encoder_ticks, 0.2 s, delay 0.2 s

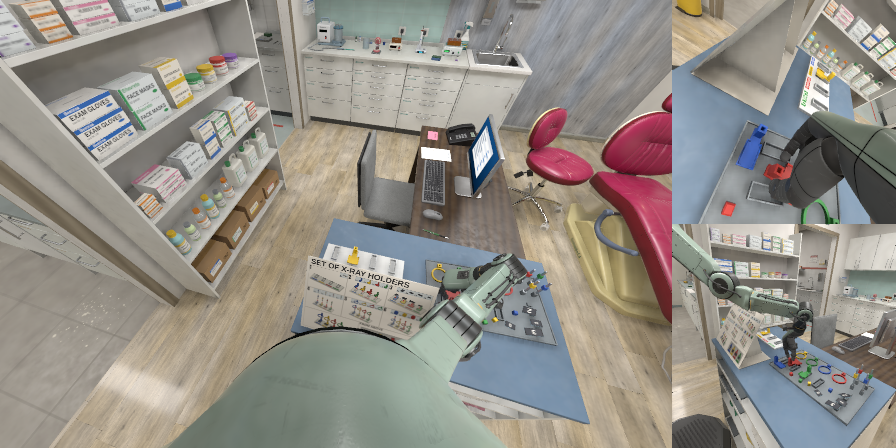R joints 52 42 40 21 -91 -118, 484 -434 64, -8 -24 -97, 42 87 -25, 18, tips 19 30 149, 20 82 150, 8 52 90, -13 48 80. Torso joints 818. Base. Camera 106 2 944, 64 2 -77, 3 -100 0
2637,2522,2502,2282,1015,701,18,19,30,149,20,82,150,8,52,90,-13,48,80,818,0,0,2048

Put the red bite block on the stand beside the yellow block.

2639,2533,2460,2282,1046,687,18,20,30,149,20,82,150,8,52,89,-13,48,80,818,0,0,2048
